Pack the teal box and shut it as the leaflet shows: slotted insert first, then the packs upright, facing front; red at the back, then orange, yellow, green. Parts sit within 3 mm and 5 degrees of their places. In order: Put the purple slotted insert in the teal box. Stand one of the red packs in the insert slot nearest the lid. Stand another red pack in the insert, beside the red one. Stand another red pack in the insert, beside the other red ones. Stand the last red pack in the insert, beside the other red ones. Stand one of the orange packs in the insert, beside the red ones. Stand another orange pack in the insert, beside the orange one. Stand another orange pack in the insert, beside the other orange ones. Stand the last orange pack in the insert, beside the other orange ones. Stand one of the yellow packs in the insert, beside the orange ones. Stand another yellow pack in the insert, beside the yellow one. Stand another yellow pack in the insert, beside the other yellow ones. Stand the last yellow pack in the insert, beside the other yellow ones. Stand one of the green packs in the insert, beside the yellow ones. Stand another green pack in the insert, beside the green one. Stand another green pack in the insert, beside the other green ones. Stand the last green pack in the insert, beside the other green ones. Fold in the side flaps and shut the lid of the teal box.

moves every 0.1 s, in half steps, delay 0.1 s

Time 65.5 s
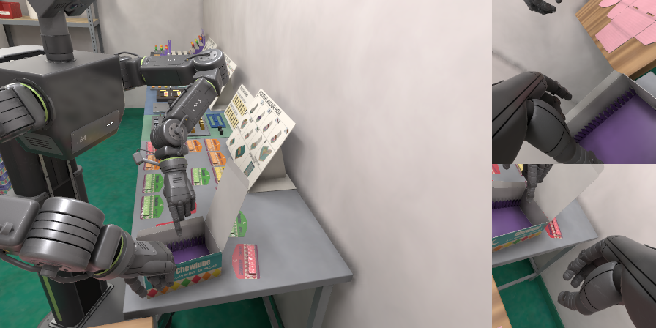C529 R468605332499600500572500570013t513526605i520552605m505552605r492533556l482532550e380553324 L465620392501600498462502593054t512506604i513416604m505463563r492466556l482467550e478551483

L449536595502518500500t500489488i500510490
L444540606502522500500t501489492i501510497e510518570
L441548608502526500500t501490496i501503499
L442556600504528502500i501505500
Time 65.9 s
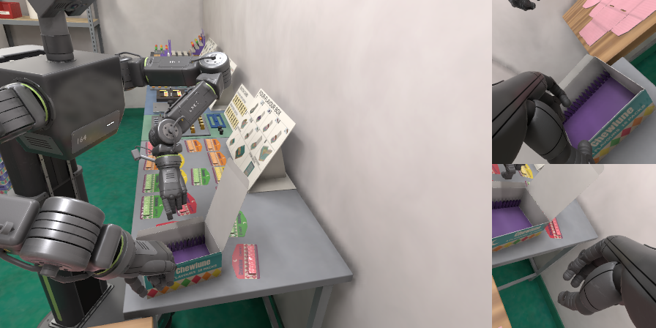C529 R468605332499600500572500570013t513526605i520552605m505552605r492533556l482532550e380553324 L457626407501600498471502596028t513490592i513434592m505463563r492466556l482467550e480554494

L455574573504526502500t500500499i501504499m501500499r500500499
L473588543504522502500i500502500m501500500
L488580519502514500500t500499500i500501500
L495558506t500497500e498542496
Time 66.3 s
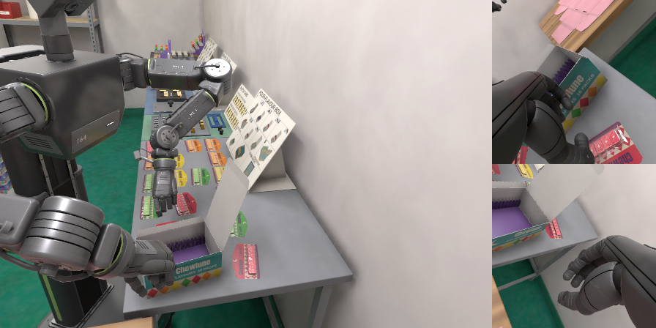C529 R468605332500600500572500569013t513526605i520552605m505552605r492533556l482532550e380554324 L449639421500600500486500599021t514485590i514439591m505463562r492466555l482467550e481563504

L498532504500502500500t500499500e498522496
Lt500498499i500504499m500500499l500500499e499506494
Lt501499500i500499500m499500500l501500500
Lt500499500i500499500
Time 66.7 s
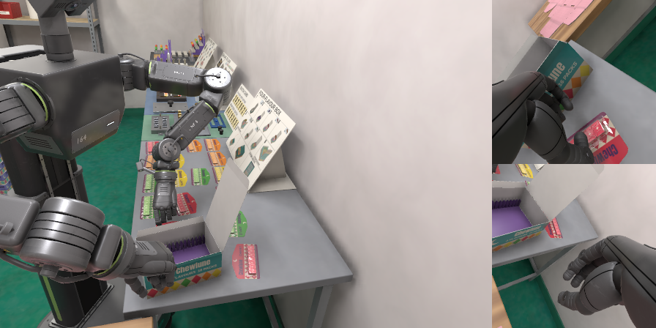C529 R468605332499600500572500570013t513526605i520552605m505552605r492533556l482532550e380553324 L449647422500600500489500599019t513483590i514440591m506463562r492466555l482467550e481569503

hold
L498500502
L498510502
L498522502
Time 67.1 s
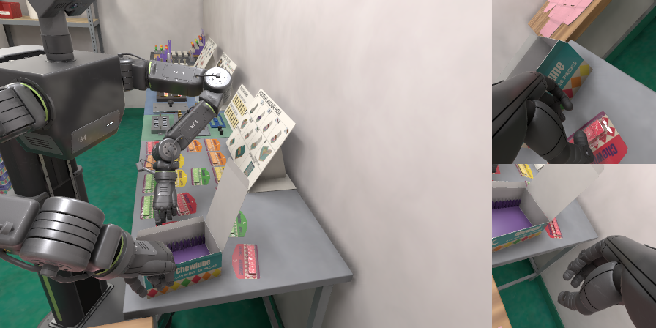C529 R468605332499600500572500570013t513526605i520552605m505552605r492533556l482532550e380553324 L449647422500600500489500599018t514482590i514440591m505463562r492466555l483467550e481569503

L498532500
L498538502
L498538502
L498534502
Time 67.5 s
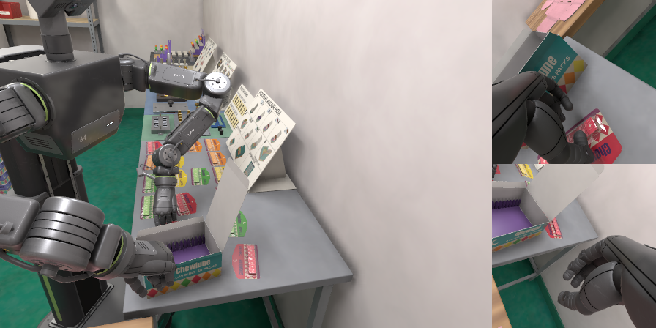C529 R468605332499600500572500570013t513526605i520552605m505552605r492533556l482532550e380553324 L449653422500600500489500599018t514482590i514440591m505463562r492466555l483467550e480575503

L500528502
L500522502t500498500i500502500
L500516502t501495500i501504500
L500510502i501504500
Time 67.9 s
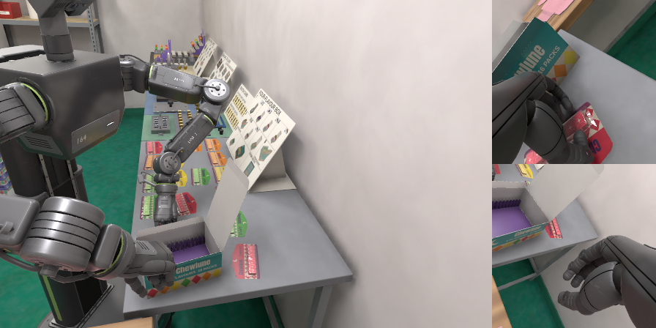C529 R468605332499600500572500570013t513526605i520552605m505552605r492533556l482532550e380553324 L449658422500600500489500599017t514482590i514440591m505463562r492466555l483467550e479578503

Li500504500
Lt500498500i500504501
Lt500503500i500504501
Li500504501
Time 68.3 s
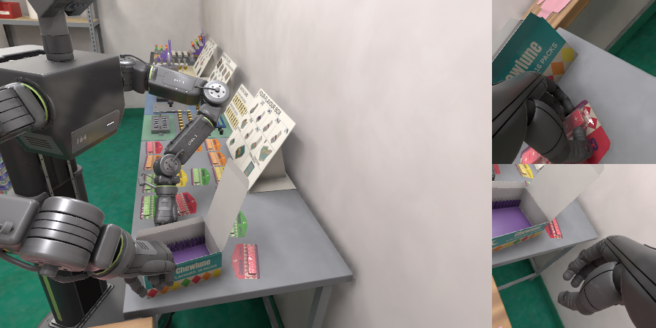C529 R468605332500600500572500570013t513526605i520552605m505552605r492533556l482532550e380553324 L449659422500600500489500599011t514477590i515445591m505464562r492466555l483467550e479579503

Li500504500
Li500504500
Lt500498500i500501500
Lt500494499i501503499m500500498r500500499l500500499
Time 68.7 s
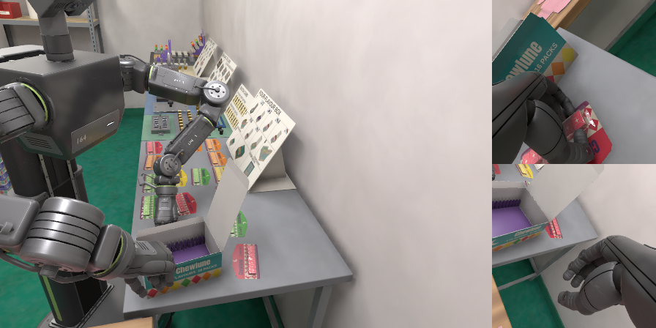C529 R468605332499600500572500570013t513526605i520552605m505552605r492533556l482532550e380553324 L449659421500600500489500599012t514481590i515449591m505464562r492466555l483467550e479579503

Lt500491498i501506497m501500497r500500497l500500498
R499496506 L498498504
R500492520 L498482502t500492497i501509496m500500497l501500498
R503482541498498500500 L500458502t501493497r500500498l501500498e506464499
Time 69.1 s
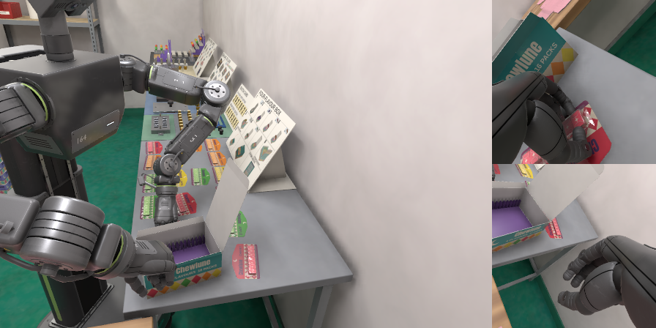C529 R468605332499600500572500570013t513526605i520552605m505552605r492533556l482532550e380553324 L449659422500600500489500599009t514477590i515449591m506464560r492466553l482467548e479579503

R506468575490490497500 L501420506m500500497r500500498e511428505
R507458601480480496500 L506390515500498500500r500500498l500500498e510404517
R507454616465466492500e514480504 L524376535500494500500e503384543
R505454617455456489500e539452512 L544378555500490500500m500500498r500500498l500500498e490378573
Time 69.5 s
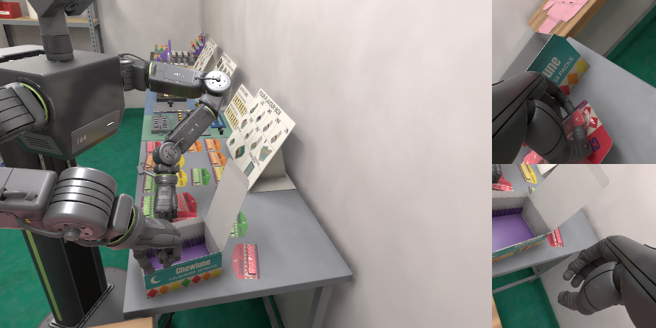C529 R470600345501600492566505575013t513526605i520552605m505552605r492533556l482532550e382550325 L450644423500600500488500599008t515477591i515448592m505464556r492466550l483467546e481564507

R506458611447448488500 L562390573500486500500e477382598
R504460605445446488500 L575400583500482500500e460390604
R503464599443444488500 L585406582502476500500m500499498r499499499l500499499e450404605
R502466593443444486500 L591404571502472500500e446432601
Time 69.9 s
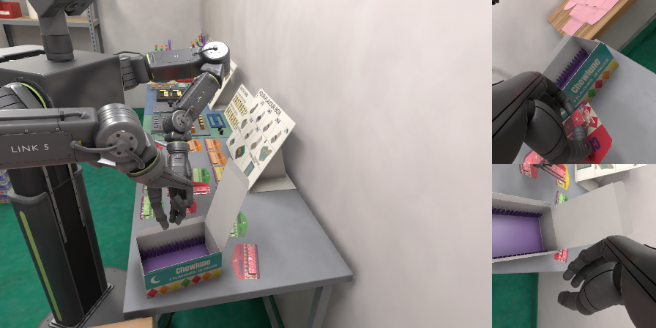C529 R471592364516591463541528587013t513526605i520552605m505552605r492533556l482532550e391539329 L462625436500600499479501598008t515477591i515448592m505463554r492466549l483467544e475544525

R502468589443444486500 L595400553502468500500e452458585
R500470587443444486500 L595394535500464500500
R500470585441442487500 L593392513500460500500t499493497r500499499l500499499
R501470583441442487500 L589390492500454500500
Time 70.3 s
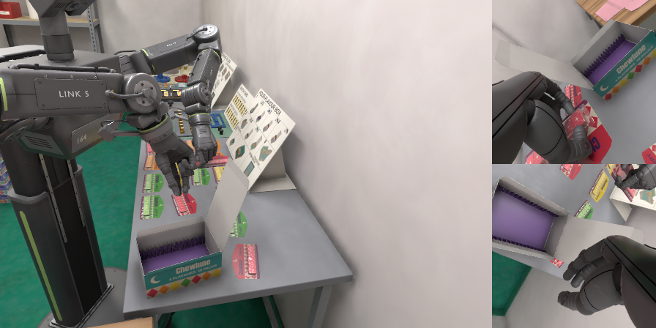C529 R472586377537574444518553583013t513526605i520552605m505552605r492533556l482532550e399530335 L476609444500600500462500593009t515477591i515448592m505463553r491466548l482466544e468538536

R501472583441444487500 L580390469502450500500
R501472583443444486500 L572394452502448500500e499436434
R501470583443444486500 L560400434500446498500e502434410
R501468583443444488500 L551406419500444498500e500434393
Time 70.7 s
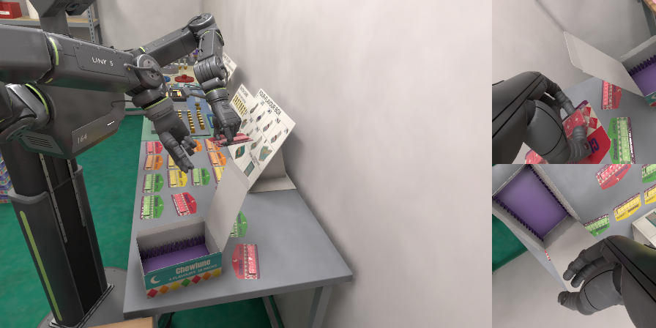C529 R474580392564547440497580560013t513526605i520552605m505552605r492533556l482532550e410519347 L492590440499600500437499578009t514477591i515448592m505463553r492465547l482465543e466529531

R502466587443444488500e528434604 L541410406500444498500e496440377
R502466591445444488500e515430616 L530418399500444498500
R504464593447448488500e509440614 L506428394498448498500
R504464591453454489500e511458600 L483440399498454496500
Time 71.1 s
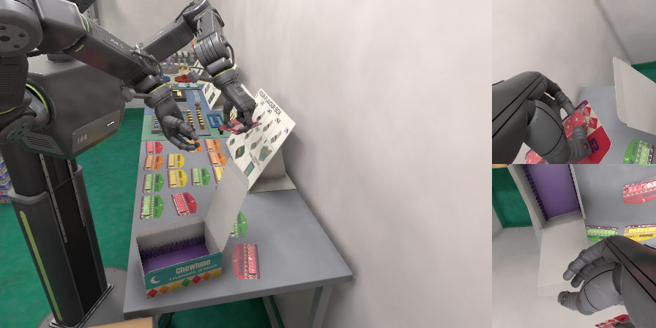C529 R476574409586522454489596525013t513526605i520552605m505552605r492533556l482532550e415507366 L501574425498600501414498551009t514477591i515448592m505463553r492465547l482465543e466518511

R503468579467466492500 L464464427498464496500
R503474561480480496500 L456488463500476498500
R502484536 L467500488500488498500
L482502500
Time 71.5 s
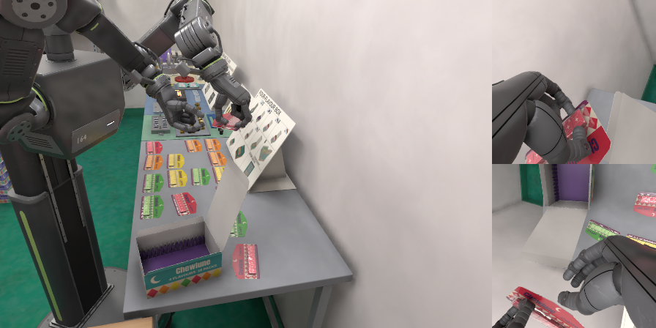C529 R477567423595508471492600500013t513526605i520552605m505552605r492533556l482532550e417501381 L496567411499600500404499529009t514477591i515448592m505463553r492465547l482465543e461512493

hold
hold
hold
hold
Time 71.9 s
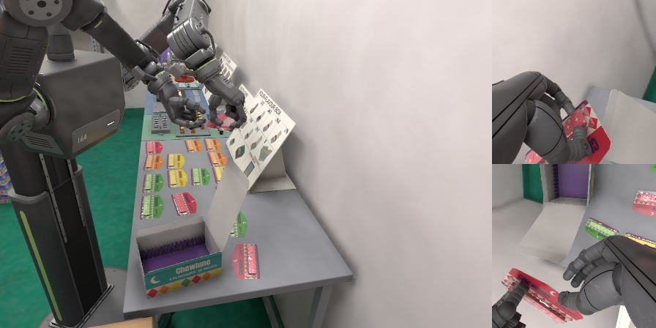C529 R477567426596508472492600499013t513526605i520552605m505552605r492533556l482532550e417500383 L494567411500600500404500528009t514477591i515448592m505463553r492465547l482465543e461511492

hold
L496498500
hold
hold
R496498500
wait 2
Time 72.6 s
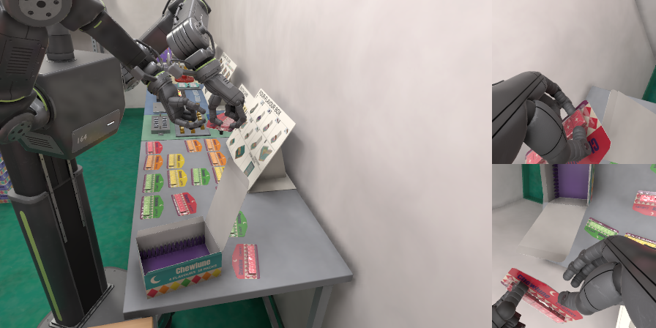C529 R477567426596508472492600499013t513526605i520552605m505552605r492533556l482532550e417500382 L494567411500600500404500528009t514477591i515448592m505463553r492465547l482465543e461511492

hold
R510502497498500498500
R523506495494502497500
R529506493
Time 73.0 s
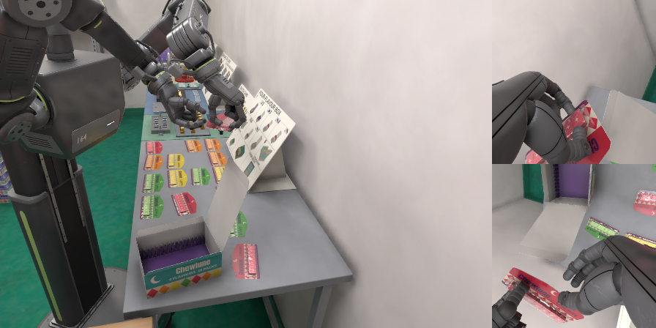C529 R479567425596506472493600498013t513526605i520552605m505552605r492533556l482532550e418501383 L494567411500600500404500528009t514477591i515448592m505463553r492465547l482465543e461511492

R529504493
R521500494
R513500493t500504500i500498500m500497500
R508498497t500506500i500496500m500494500
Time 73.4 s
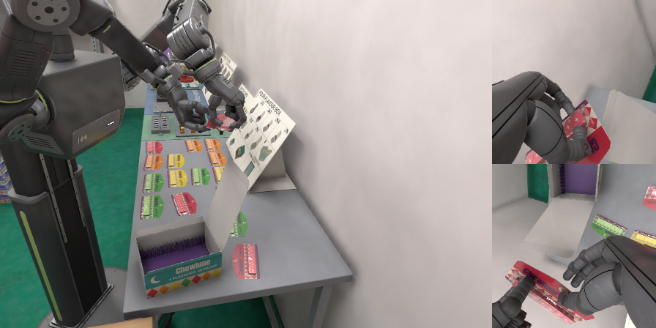C529 R483568424596506471493600496013t513527605i520552605m505552606r492533556l482532550e420502383 L494567411500600500404500528009t514477591i515448592m505463553r492465547l482465543e461511492

R506498499t500506500i500496500
Rt500506499i500496500m500494499
Rt500506499i500496500m500494499
Rt499500500i500495500m500496500
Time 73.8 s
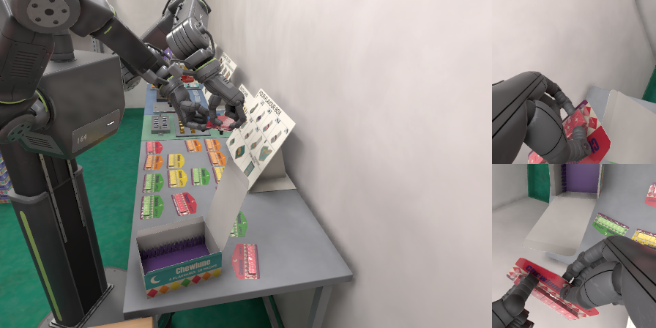C529 R485568423596506471493600496000t513533605i520547605m505545605r492533556l482532550e420503383 L494567411500600500404500528009t514477591i515448592m505463553r492465547l482465543e461511492

Rt500499500i500495500m500501500 Lt500495497i502507496r500499500
R496498498t500505498i500499499m500498498r500500499 L496498498t500498499i500503499
R496498496t501512496i499498498m500496497r500500498l501501498 L494496495t500501500i500499500r500501500
R496500496t502517493i499496497m499493496r500500497 L496492496t500502500r500501500
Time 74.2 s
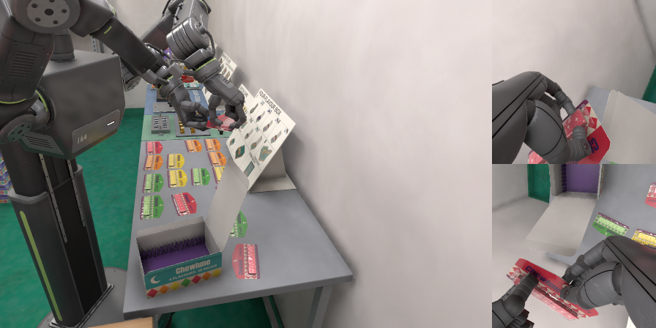C529 R485567423596506471493600496000t513533604i520544605m506544605r492533555l482532550e420503382 L494567410500600500404500528009t514477591i515448592m505463553r492464547l482465543e461511492

R496500498m499493497l501500498 L498482498t500502500i500498500
Rt502514495i499495498r500500497l500500498 L502460500t500503500i500498500
R496500500t501512495i498494497m499492496l500500498 L507444505t499505500i499493500m500501503r500500502l500501501
R491512491r500500498l500500498 L528450515i499493499m500501506r500501503l500501502
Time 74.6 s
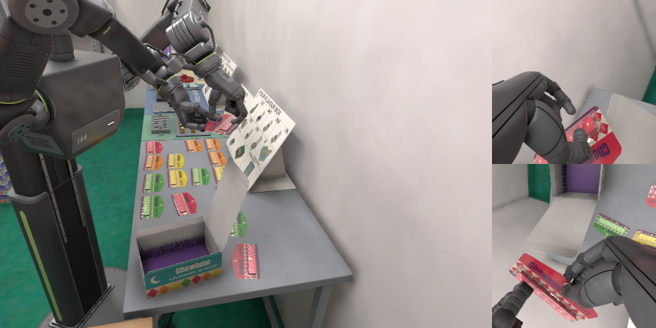C529 R484568423596506471493600496000t513535604i520545605m505544605r492533552l482533547e420503382 L495561410500600500404500528015t514481591i515444592m505463554r492465548l482465543e460510492

R482526478502504500500t501513495i498494498r500500498l500500498 L551470528t500501499m500501506l500501505
R478538467518516502500 L568496554m500500505r500501505e518516540
R474544463536532502500m500494497r500500498l500501498e506516466 L575516581m500500504e521518563
R474542465550546502500 L571530601r500500503e521522583
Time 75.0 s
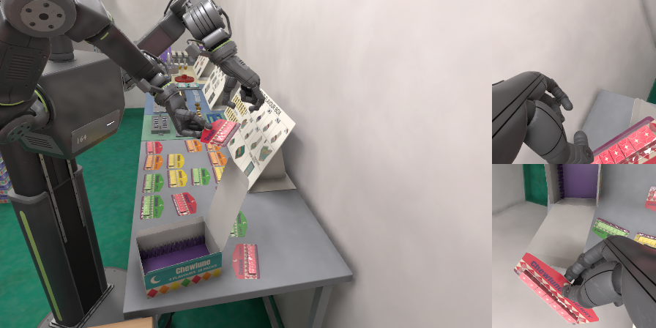C529 R482573418594508466492600503000t513535604i519545605m504543605r492533550l482533545e421504379 L504558416500600500404500528018t514482590i514439591m505464560r492466552l482467547e461512495

R474538467558554503500 L562536610500498500500r500500502l500500501e518528589
R477536471562558503500r500501499l500501499 L556540613l500500501e514532590
R483536472564558503500 L552542613e510534590
R489536475564558503500 L546540606500500500500l501501502e505534583
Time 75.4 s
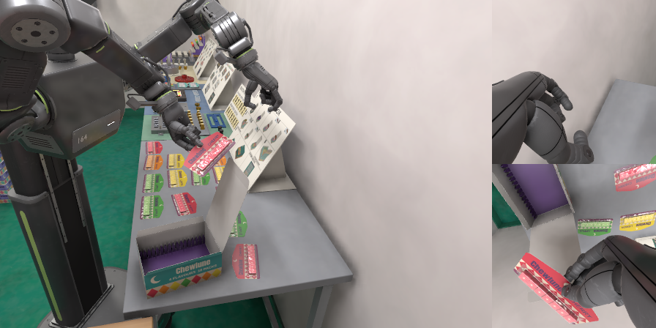C529 R477581411576529441500589545000t513535604i519545605m504543605r492534548l482535543e421510369 L517566439500600500404500527018t514482590i514439591m505464562r492467555l482466549e465517515

R493536475564558503500 L540540595e502534573
R497536475564558503500r500501499 L528530574
R501534476564558503500 L518520550
R503536476564556503500 L507510525
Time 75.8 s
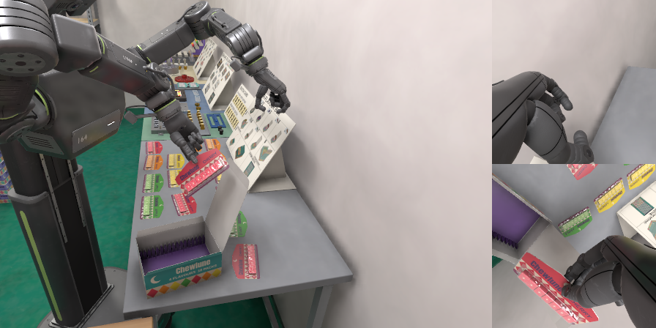C529 R476589406551556435520565573000t513535604i519545605m504543605r492535547l482535543e421518357 L523572453500600499404500527018t514482590i514439591m505464562r492467555l482467550e465523527

R505536476562556503500
R505538474562558501500t501513495r499501500
R507538475562558501500e476556441 L498498500
R507540475564558501500e470558442
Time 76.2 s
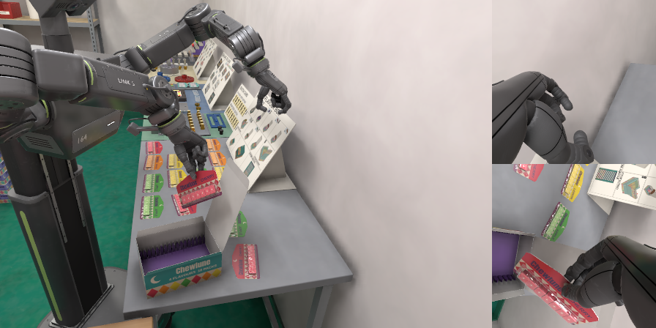C529 R476597402528581448548535580000t512535604i519545605m504543605r491536547l482535543e417528346 L524573454500600500404500527018t514482590i514439591m505464562r492467555l482468550e465523528

R509542477564556501500
R511546475564556503500
R515548476562556503500
R519552476560556503500
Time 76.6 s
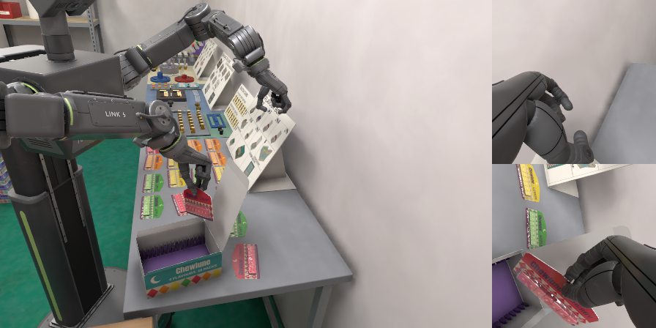C529 R478605399514595473572509569000t512535604i519545605m504543605r491536547l482535543e413537338 L524572454500600500404500527018t514482590i514439591m505464562r492467555l482468550e465523528

R522552480556552500500
R525542491542538501500
R524530499526524499500
R518516504
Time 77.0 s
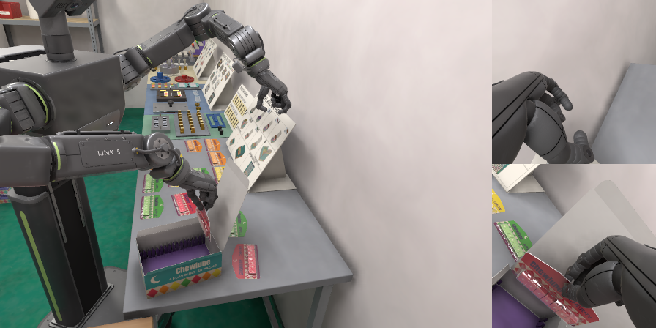C529 R482614397508600501589492545000t512535604i519545605m504543605r491536547l482535543e409549332 L524572454500600500404500527018t514482590i514439591m505464562r492467555l482468550e465523528

R507506505504504498500
R500500502t500513495
L496498502
hold
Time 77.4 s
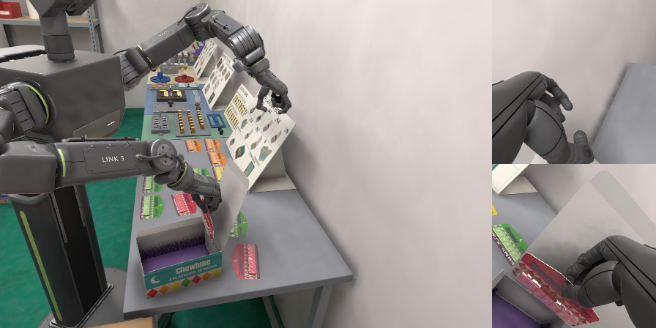C529 R484615398509600504590490542000t512535604i519545605m504543605r491536547l482535543e410552333 L524572454500600500404500527018t514482590i514439591m505464562r492467555l482468550e465523528

R498500500500498500500
R500512502500492504500
R502522502499486506500
R502528502499484508500e515494508
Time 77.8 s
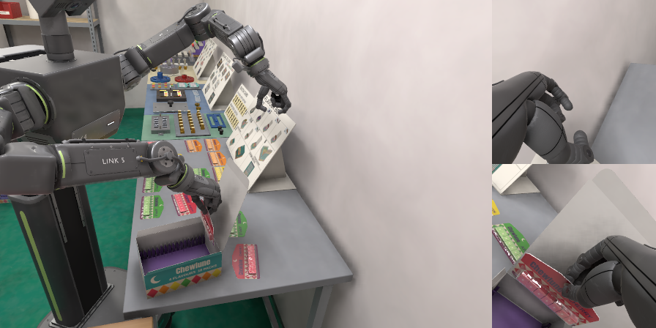C529 R484616398508600504589491545000t512535604i519545605m504543605r491536547l482535543e410552333 L523572454500600500404500527018t514482590i514439591m505464562r492467555l482468550e465523528

R500528500499486506500e519494512
R500532500500490504500e515504508
R500538502e517516508
R502544504
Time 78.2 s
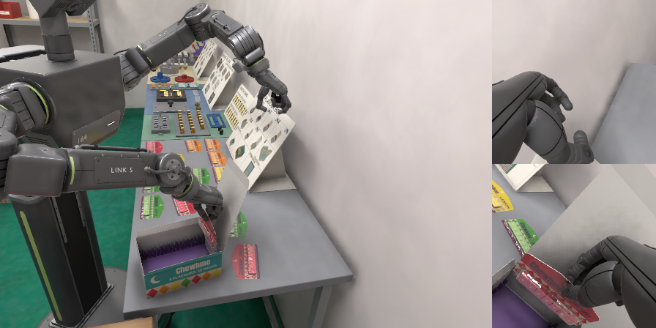C529 R484622398504600504585495552000t512535604i519545605m504543605r491536547l482535543e413552334 L524572454500600500404500527018t514482590i514439591m505464562r492467555l482468550e465523528

R502542502
R502536502
R500526502
R498514502
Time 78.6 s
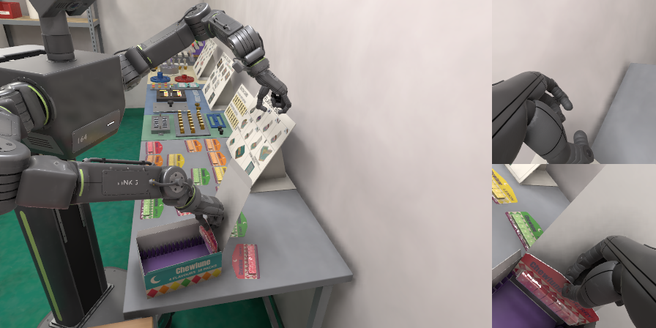C529 R485630398503600504585495552000t512535604i519545605m504543605r491536547l482535543e416557335 L524572454500600500404500527018t514482590i514439591m505464562r492467555l482468550e465523528

hold
R498500502
hold
hold
hold
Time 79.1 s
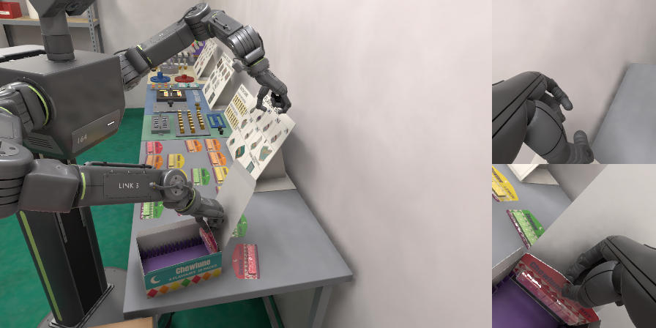C529 R485631398503600504585495552000t512535604i519545605m504543605r491536547l482535543e416557335 L524572454500600500404500527018t514482590i514439591m505464562r492467555l482468550e465523528

R498504502500502500500
R498510502
R498516502502504498500
R500520500
R500518500
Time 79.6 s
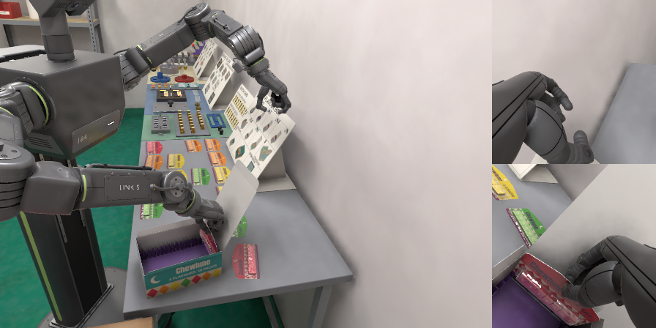C529 R485633398504600505586494551000t512535604i519545605m504543605r491536547l482535543e416560335 L524572454500600500404500527018t514482590i514439591m505464562r492467555l482468550e465523528

R500514500500500500500
hold
R498502502
hold
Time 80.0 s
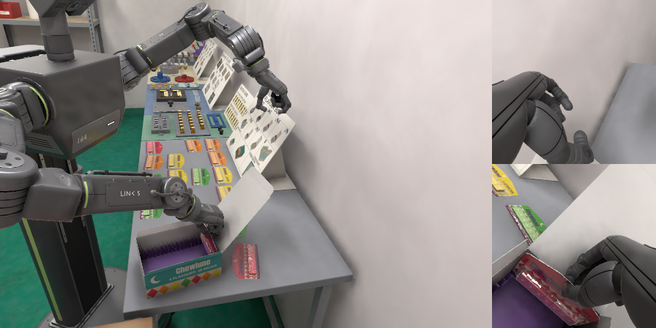C529 R485636398504600505586494550000t512535604i519545605m504543605r491536547l482535543e416561335 L524572454500600500404500527018t514482590i514439591m505464562r492467555l482468550e465523528

hold
R498500502t500507498i500497499m500497499
R498502500t500499500i500499500m500499500
R496502500i500501500m500501500
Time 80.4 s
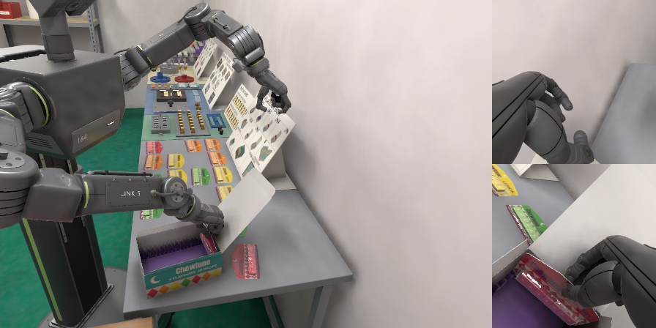C529 R485636398504600505586494550000t512535604i519545605m504543605r491536547l482535543e416561335 L524572454500600500404500527018t514482590i514439591m505464562r492467555l482468550e465523528

R492500499t500499500i500502500m500502500
R492492499t500499500i500503500m500503500
R494482499t500498500i500503500m500503500
R496474500t500493500i500506500m500507500r500500501l500500501
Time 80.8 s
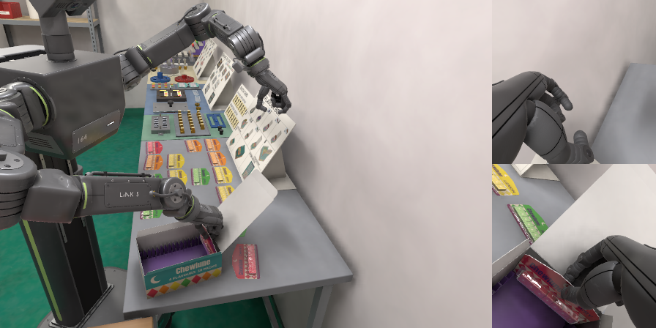C529 R485636398504600505586494550001t512532605i519547605m504546605r491536547l482535543e416561335 L524572454500600500404500527018t514482590i514439591m505464562r492467555l482468550e465523528

R494468499r500498505l501498503
R490454499m501505500l501498504
R486440496r500499503l500499502e486458496
R486442496t501499500i501501500r500500502l500500501e483460494
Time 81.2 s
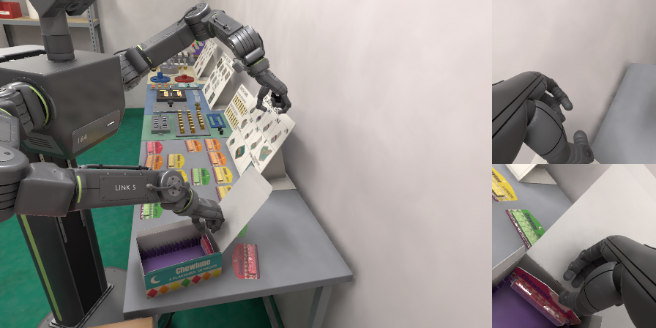C529 R484630398504600505586494550014t512526605i519553605m504552605r491534551l482533546e414558334 L524572454500600500404500527018t514482590i514439591m505464562r492467555l482468550e465523528

R488456497l500500501
R494476499r500500502
Rl500500501
Rr500500502l501500501
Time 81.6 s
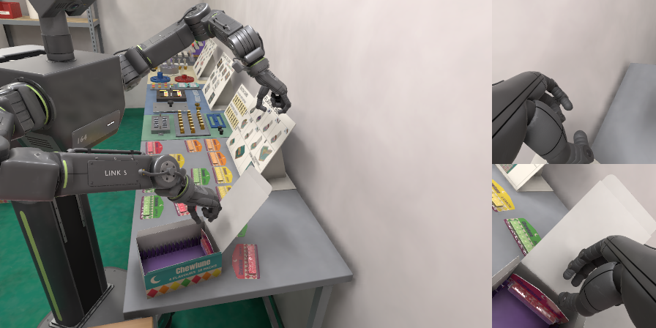C529 R482622397504600505586494550015t513525604i520553605m505553605r491534553l482533548e411553333 L523572454500600500404500527018t514482590i514439591m505464562r492467555l482468550e465523528

R498498502l501500501
Rl500500501
Rl500500502 B500500501
B496497508
B489491520
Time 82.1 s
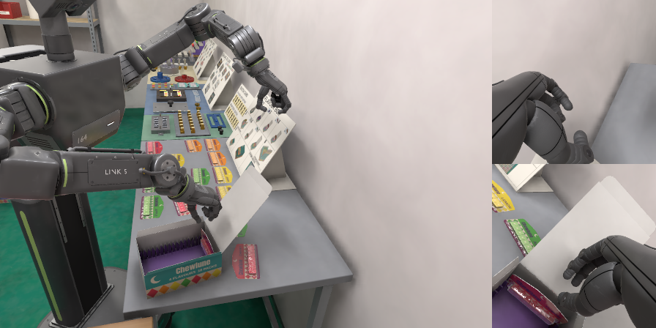C529 R482621397504600505586494550015t513525604i520553605m505553605r491534555l482533549e411552333 L524572454500600500404500527018t514482590i514439591m505464562r492467555l482468550e464523528

B482485535
B476479548
B470474558
B467471566
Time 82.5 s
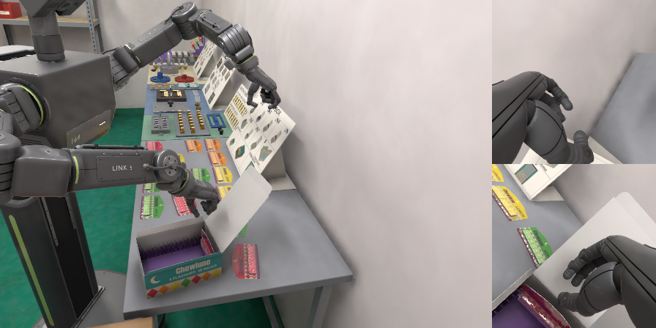C529 R478621406503600506579494560015t513525604i520553605m505553605r491534555l482533550e416552333 L512572468500600500401500516018t514482590i514439591m505464562r492467555l482468550e440523535

B465469571
B465468572
B465469570
B468472564
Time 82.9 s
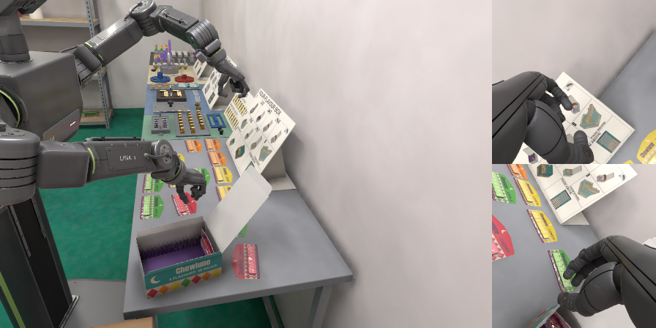C529 R468621420502600506565494576015t513525604i520553605m505553605r491534555l482533550e423552336 L488572487500600500400500494018t514482590i514439591m505464562r492467555l482468550e404523537

B472476556
B478481545
B484487532
B491493517
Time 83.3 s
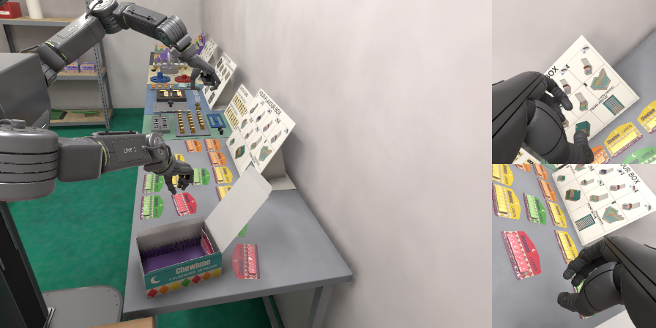C529 R459621428501600507552494585015t513525604i520553605m505553605r491534555l482533550e428552339 L468572498500600500402500479018t514482590i514439591m505464562r492467555l482468550e381523535

hold
hold
hold
R496498500
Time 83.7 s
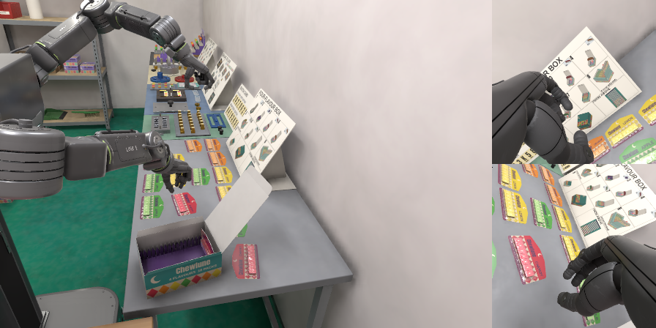C529 R459622429501600506551494586015t513525604i520553605m505553605r491534555l482533550e428552339 L467573499500600500403500477018t514482590i514439591m505464562r492467555l482468550e379523535

hold
hold
hold
hold
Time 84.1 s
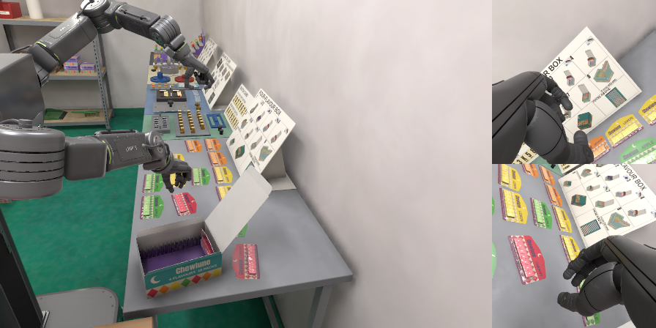C529 R458621429501600507551494586015t513525604i520553605m505553605r491534555l482533550e428552339 L466572499500600500403500477018t514482590i514439591m505464562r492467555l482468550e379523535

L495514491
L488532481
L482560464
L478586449500498500500
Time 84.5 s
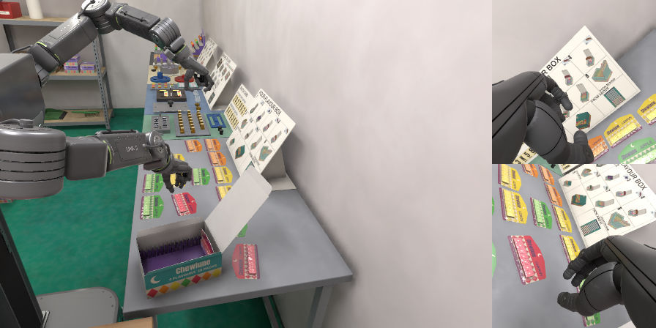C529 R458622429501600506551494586015t513525604i520553605m505553605r491534555l482533550e428552339 L466576497500600500403500477018t514482590i514439591m505464562r492467555l482468550e380524535

L475606437500494500500e541516478
L471616432500492500500e550520469
L470622430500492500500e556528464
L469624432500490500500e563540459
